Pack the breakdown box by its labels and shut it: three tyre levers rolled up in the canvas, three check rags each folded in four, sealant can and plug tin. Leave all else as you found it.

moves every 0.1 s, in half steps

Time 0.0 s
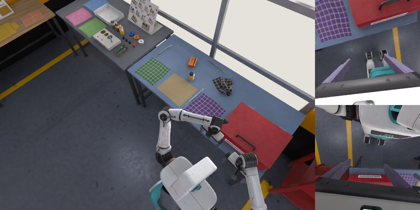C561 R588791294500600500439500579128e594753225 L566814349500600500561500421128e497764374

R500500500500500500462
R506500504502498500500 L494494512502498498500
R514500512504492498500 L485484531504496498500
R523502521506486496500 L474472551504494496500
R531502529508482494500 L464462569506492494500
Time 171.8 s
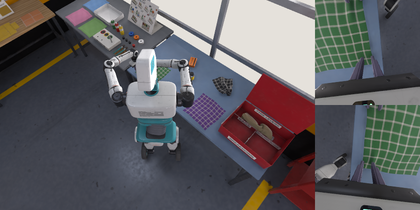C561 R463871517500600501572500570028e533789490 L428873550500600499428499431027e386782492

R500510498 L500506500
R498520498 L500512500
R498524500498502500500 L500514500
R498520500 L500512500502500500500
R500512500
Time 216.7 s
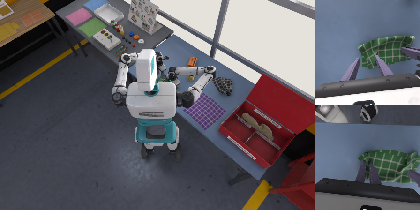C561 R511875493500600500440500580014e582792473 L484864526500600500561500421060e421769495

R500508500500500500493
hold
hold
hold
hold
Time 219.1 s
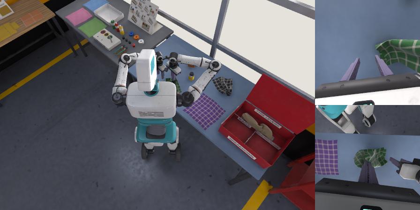C561 R514830490500600501440499580003e585771468 L484864526500600500561500421060e421769495

R513440484e505466484
R511448484
R510458488
R508468492
R504484496
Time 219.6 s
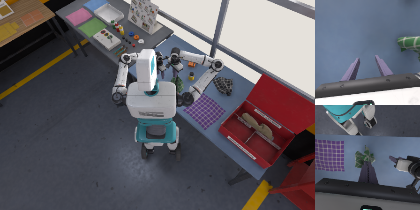C561 R516817487500600501439499580003e587765465 L484864526500600500561500421060e421769495

R502496498
hold
hold
hold
hold
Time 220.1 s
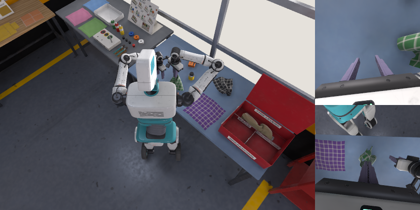C561 R517816486500600500440500580003e587765464 L484864526500600500561500421060e421769495

hold
hold
hold
hold
hold
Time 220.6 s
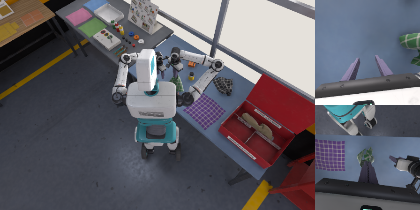C561 R517816486500600500440500580003e587765464 L484864526500600500561500421060e421769495

hold
hold
hold
hold
hold
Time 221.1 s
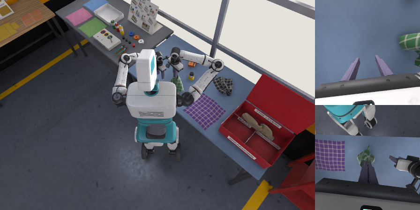C561 R517816486500600500440500580003e587765464 L484864526500600500561500421060e421769495

hold
hold
hold
hold
hold
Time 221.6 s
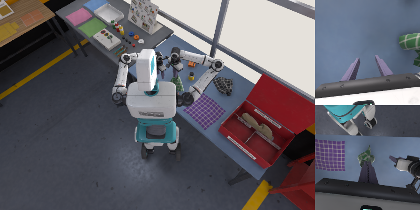C561 R517816486500600500440500580003e587765464 L484864526500600500561500421060e421769495

hold
hold
hold
hold
hold
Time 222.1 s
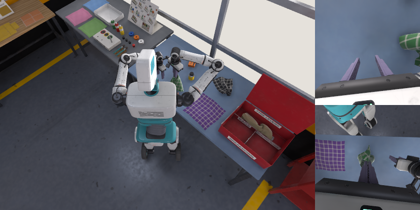C561 R517816486500600500440500580003e587765464 L484864526500600500561500421060e421769495

hold
hold
hold
hold
hold
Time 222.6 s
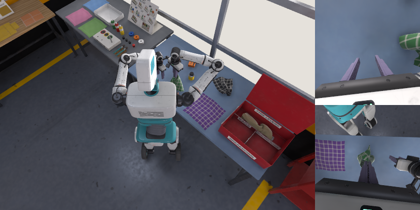C561 R517816486500600500440500580003e587765464 L484864526500600500561500421060e421769495

hold
hold
hold
R502494500500506500500 L500496494502506494510
R504488502500514500500 L500490488506514488500
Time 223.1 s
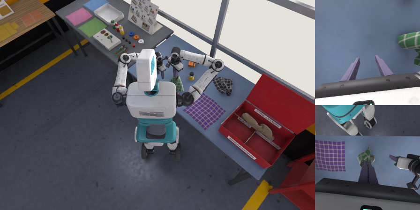C561 R517815486500600500442500582003e587764464 L484864526503600501558499419060e420769495

R506484502500520500500 L497482484507520484500
R508480502500524498500 L497480478509524482500
R508478502500524498500 L497478476509528480500
R508480502500524500500 L497478476509528480500
R508480502500526500500 L497478476509528480500e438488488
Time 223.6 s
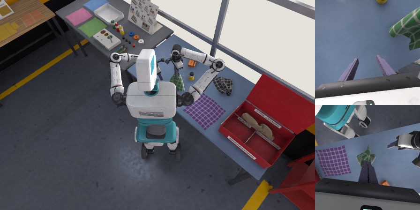C561 R519810487500600500460500591003e587762463 L483859520520598507539499408070e403764493

R510478502500526500500 L499478474509528478500e438494486
R510478502500526500500 L501478476507526476500
R508480504500526500500 L501478478503524476500
R508480504500526500500 L501480478501524474500
R508478502500524500500 L501482480499524472500
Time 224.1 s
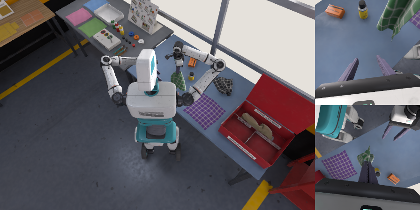C561 R522804488500600500486500599003e588759461 L483852513546589504513498401070e386767490

R508478502500524500500e502482488 L501482480497524474500
R510480502500526498500e501474484 L503480480497524474500
R510480502500526500500e501470480 L503480480499524472500
R508478502500526500500e501478484 L501480480499524472500
R508478502500526500500e500486490 L499480478499524472500
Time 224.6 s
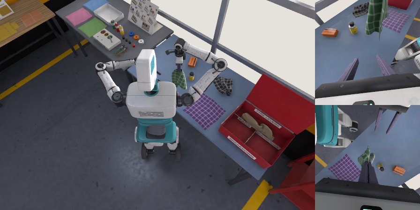C561 R524798488500600500510500599003e588753456 L484847508566574490489496401070e372780485

R508480504500524500500e500488492 L499480480499524472500
R508480504500522500500 L499480482499522474500
R508482502500520500500 L499482484499520478500
R506488500500518498500 L500486486499516482500
R504490500500514500500 L500488490500510486500
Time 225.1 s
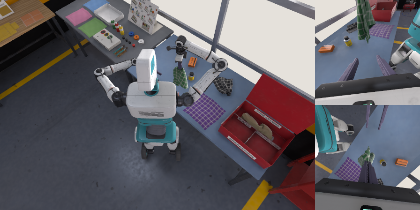C561 R526793488500600500528500596003e588750455 L483842503577560477471499404070e367792482

R502494500500506500500 L500494494500506492500
hold
hold
hold
L500500500
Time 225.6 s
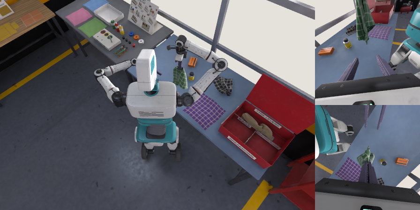C561 R526792488500600500531500595003e588750454 L483841503578557475469500405070e367794481

hold
hold
hold
hold
hold
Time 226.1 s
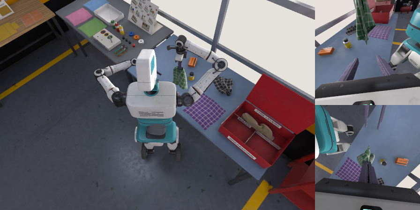C561 R526793488500600500531500595003e588750454 L483841503578557475469500405070e367794481

hold
hold
hold
hold
hold
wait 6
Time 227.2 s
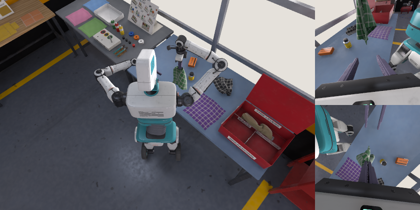C561 R526793488500600500531500595003e588750454 L483841503578557475469500405070e367794481

hold
hold
hold
hold
hold
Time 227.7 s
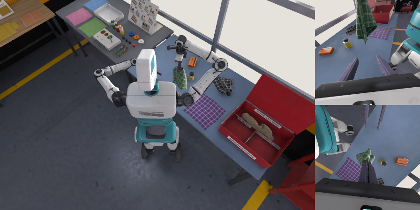C561 R526793488500600500531500595003e588750454 L483841503578557475469500405070e367794481

hold
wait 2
L516500495498504498472
L534498493498508494500
L552498488496514492500e543516527
L562498486496516490500e555522530
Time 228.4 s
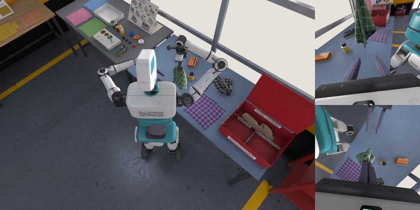C561 R526793488500600500531500595003e588750454 L492841501578553467461499408044e372796485

L567498484496516488500e561522530
L565498484496516488500
L563502482496512490500
L563506478498508492500
L561512472498506496500
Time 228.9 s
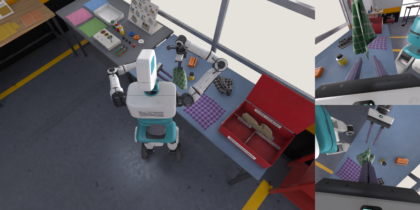C561 R526793488500600500531500595003e588750454 L510842495578544455450500413042e389803491

L557516472
L543514477e530504507
L528510485e518496505
L514504492e508500502
Le502502500
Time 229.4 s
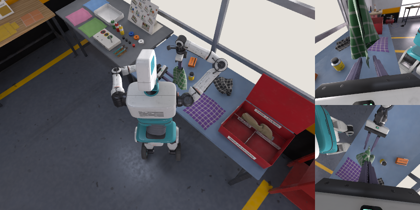C561 R526793488500600500531500595003e588750454 L518844490577544455450500414042e397805493

hold
hold
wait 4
L500500500500500500460
L500500500500500500460
L500500500500500500460
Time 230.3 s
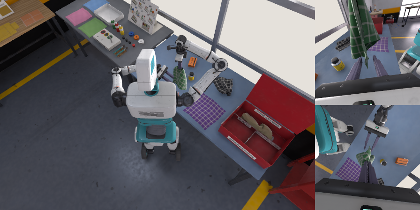C561 R526793488500600500531500595003e588750454 L518844490578544455450500413039e397805493

hold
L500500500500500500472
hold
hold
hold
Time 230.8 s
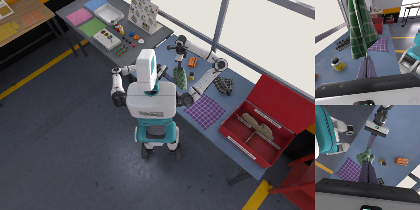C561 R526793488500600500531500595003e588750454 L518844490578544455450500413002e397805493

hold
hold
hold
hold
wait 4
R504504504500494500500 L493496516504500504500
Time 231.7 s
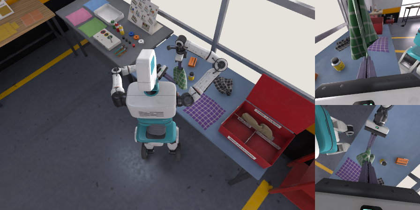C561 R526793488500600500531500595003e588750454 L518844490578544455450500413002e397805493

R508508506500486500500 L483492533506500510500
R512512506500480500500e508504492 L474490549509500516500
R516516505500476500500e510500486 L468486557511502520500
R516516507500474500500e512506490 L468480561513502522500
R516516509500472500500e510512496 L470474561515500522500
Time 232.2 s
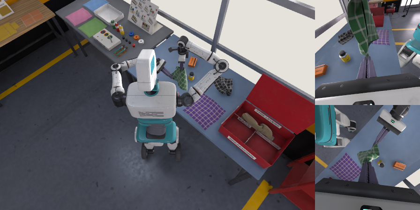C561 R529796490500600500514500599003e590752453 L512841502571557458449500414002e399795495

R516518509500472500500 L474468559513500524500
R516516507500474500500 L476464557513500524500e532438507
R516516507500474500500 L482458553515500524500e538436505
R516518507500472500500 L484452551515500524500e542438501
R516516507500472500500 L488448546513502524500e548442494
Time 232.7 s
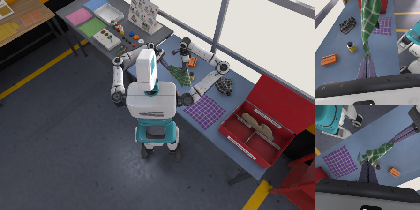C561 R534800492500600500488500599003e593756452 L505831518557575467449500414002e407778496

R518514507500472500500 L493444542513500522500e560442496
R516516507500472500500 L499442538515500522500
R516516507500474498500 L503440534515500524500
R516516507500476498500 L505444526513500522500
R514514506500478500500 L509450520511500518500
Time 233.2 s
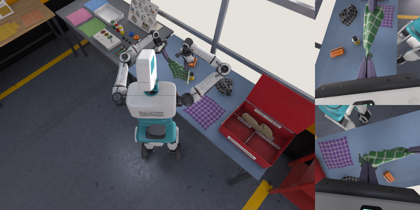C561 R538805494501600500463500593003e595760451 L505815528539589477449500414002e426764493

R510510506500482500500 L509458516508500514500
R508508504500486500500 L506470512506500512500
R504504502 L502484508504500506500
hold
hold
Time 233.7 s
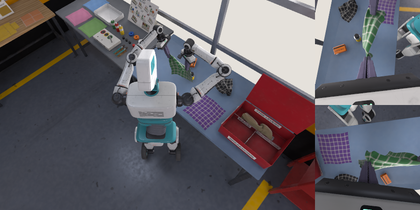C561 R540807495500600500452500588003e596762451 L506807531529594482448500414002e438761488

L498500500500500500500
hold
L500500500
hold
hold
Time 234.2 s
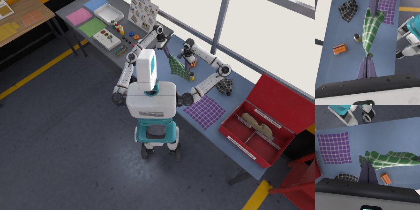C561 R540807495500600500452500588003e596762451 L506807531529594483448500414002e437761489

hold
hold
hold
hold
hold
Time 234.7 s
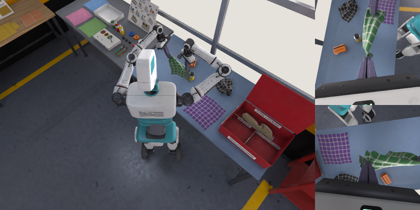C561 R540807495500600500452500588003e596762451 L506807531529594482448500414002e437761489

hold
hold
hold
hold
hold
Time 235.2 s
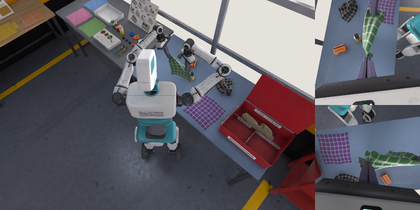C561 R540807495500600500452500588003e596762451 L506807531529594482448500414002e437761489

hold
hold
hold
hold
hold
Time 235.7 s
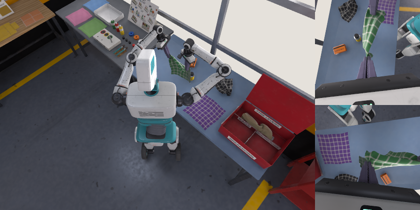C561 R540807495500600500452500588003e596762451 L506807531529594482448500414002e437761489

hold
hold
hold
hold
hold
hold
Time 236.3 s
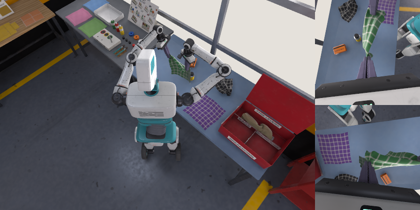C561 R540807495500600500452500588003e596762451 L506807531529594482448500414002e437761489

hold
R510512508500496500500 L506512508496496494500
R519526517500492500500 L515526518494494486500
R527540527500490500500 L521540525491490482500
R529548529500488500500 L519550527489488480500
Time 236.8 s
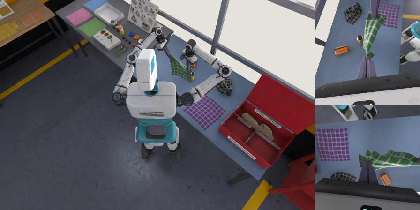C561 R544812499500600500448500585003e598765451 L509812534537590480452500412002e438766490

R519558515 L509560516494492486500
R502566500500496498500 L494564500500496496500e445520520
R483562481 L477558483504498504500
R471556469e504510498 L465554471504498510500
R465552463e504506498 L461550465504502510500
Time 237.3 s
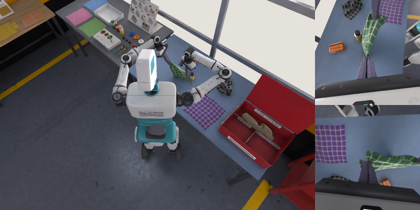C561 R543828498501600500444500583003e600771450 L507829532540589481456500410002e424771495

R463550461 L461550465504506508500
R463552461 L461550465502508506500
R463552463 L461550463502510506500
R463550463 L459550463502510506500e460506501
R463550461 L461550465502510506500e462508499
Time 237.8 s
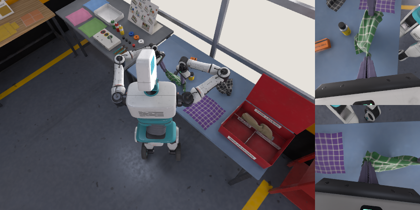C561 R532843487501600500444500583003e599774453 L495844522533592481448501414002e410773496

R463550461 L461550465502512504500e464510499
R463552463 L461550463502512504500e468508499
R463552463 L461550463502510506500
R463550461 L461550463504506506500
R461548459 L461548463504504508500
